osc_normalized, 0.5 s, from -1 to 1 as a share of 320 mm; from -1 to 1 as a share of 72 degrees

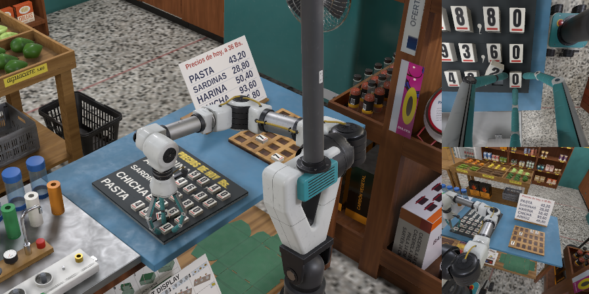R 399 205 29, 0 0 -100, -88 48 0, 39, tips 0 -26 200, 22 14 200, -23 12 200. Base. Camera -830 1106 1383, 60 -56 -57, -67 -74 1

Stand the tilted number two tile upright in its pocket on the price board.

[0.000, 0.001, 0.036, 0.000, 0.000, 0.000, 0.53, 0.000, 0.000, 0.000, 0.000, 0.000, 0.000, 0.000, 0.000, 0.000, 0.000, 0.000, 0.000]
